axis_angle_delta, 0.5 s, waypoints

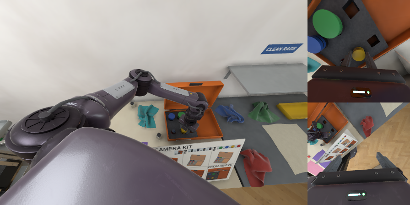R 379 -345 537, 0 0 -100, 0 -100 0, 110. L 442 -5 62, -2 -1 -100, -16 -99 2, 39. Base. Head 32 54. Camera 118 36 733, 49 31 -81, 52 -85 0

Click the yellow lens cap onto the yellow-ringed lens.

right position: 0.0 0.0 0.0; rotation: -0.72 -0.69 -0.03 0.1
left position: 0.0 -0.1 0.0; gripper: 5.3
base: 0.0 0.0 0.0
head: -0.1 0.0
